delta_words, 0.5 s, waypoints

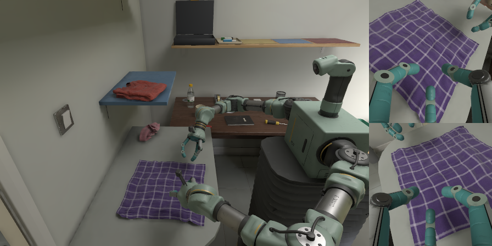R 19 658 851, -32 64 -70, -56 47 68, 44, tips 0 -30 147, 26 15 147, -26 15 146. L -16 654 617, -26 64 73, 48 -57 67, 44, tips 0 30 147, 26 -15 147, -26 -15 147. Base. Camera 1543, -1 48 88, 100 2 0

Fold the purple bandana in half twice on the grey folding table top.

R right 10 down 17 near 13 tipaway 4 ccw 9 tipleft 9 open 1t500500500i500500500m500501500 L right 13 down 21 away 8 tipnear 6 cw 17 tipleft 15 close 1i500500500m500500500 B501500500
